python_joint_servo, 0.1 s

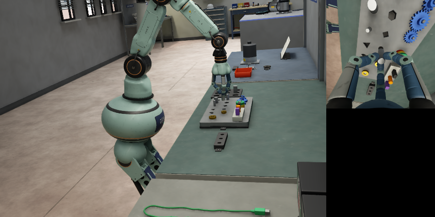R joints 0 15 118 0 40 13, 401 -1 97, -1 0 -100, 97 -23 -1, 12, tips 0 -12 146, 13 8 146, -13 7 146. Torso joints 282. Base. Camera 627 -1763 572, -28 92 -29, 96 26 -11
arm.servo_j([0.005, 0.256, 2.058, 0.007, 0.706, 0.226])
arm.gripper.move(0.012)
arm.move_thumb(0.000, -0.012, 0.146)
arm.move_index(0.013, 0.008, 0.146)
arm.move_middle(-0.013, 0.007, 0.146)
torso.move(0.282)
base.move(0.000, 0.000, 0.000)

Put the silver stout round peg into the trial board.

arm.servo_j([0.022, 0.299, 2.066, 0.000, 0.653, 0.214])
arm.gripper.move(0.000)
arm.move_thumb(0.000, -0.002, 0.141)
arm.move_index(-0.002, -0.001, 0.138)
arm.move_middle(0.002, -0.001, 0.137)
